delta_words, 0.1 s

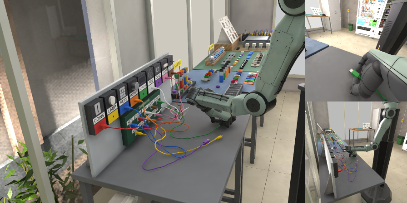R 321 694 1380, 16 88 44, 94 -1 -33, 15, tips 22 32 128, 23 80 130, 8 52 90, -13 49 79. Base. Camera 1550, -3 36 93, 100 8 0

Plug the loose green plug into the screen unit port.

R down 7 tipaway 0 open 1t500500500m500500500r500500499 B500500500
